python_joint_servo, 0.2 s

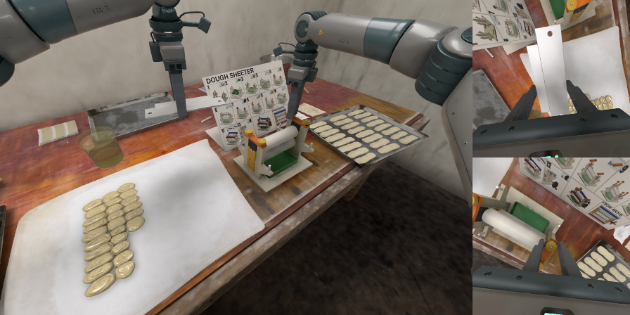R joints 109 23 -107 60 -70 91 158, 756 -206 178, -1 0 -100, 85 -53 -1, 35. L joints 113 28 -91 85 -74 103 -11, 647 164 265, 4 6 -100, -93 -35 -5, 73. Torso joints 605. Base. Head 0 42. Camera 141 0 517, 74 0 -67, 0 -100 0
right.servo_j([1.901, 0.394, -1.859, 1.052, -1.229, 1.589, 2.750])
right.gripper.move(0.035)
left.servo_j([1.969, 0.491, -1.594, 1.484, -1.299, 1.790, -0.199])
left.gripper.move(0.073)
torso.move(0.605)
base.move(0.000, 0.000, 0.000)
head.move(-0.001, 0.732)

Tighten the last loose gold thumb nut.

right.servo_j([1.937, 0.393, -1.843, 1.052, -1.213, 1.620, 2.740])
left.servo_j([1.970, 0.488, -1.590, 1.475, -1.305, 1.793, -0.233])
left.gripper.move(0.064)
head.move(-0.003, 0.732)
